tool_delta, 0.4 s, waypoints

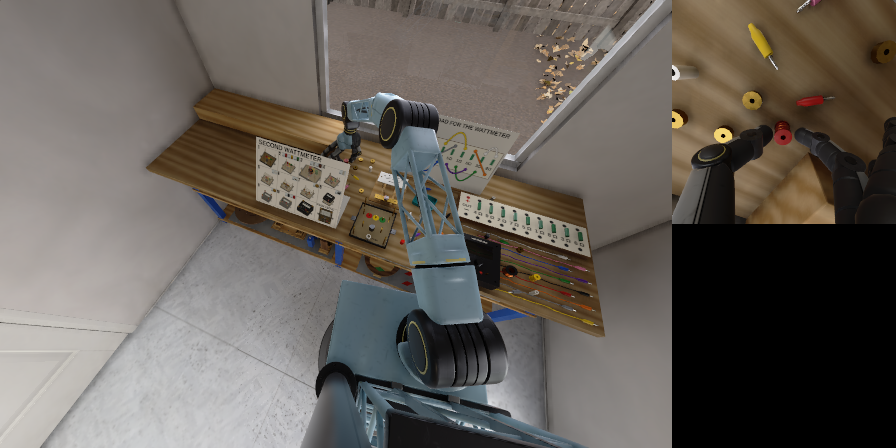R 54 870 887, -6 100 -1, -98 -6 -18, 29, tips 0 -27 176, 30 125 157, 0 25 178, -30 125 157. Base. Camera 1662, 0 87 49, 100 0 0

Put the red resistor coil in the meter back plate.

R500500500500500500486t500507500i500500500m500492500r500500500 B500500500
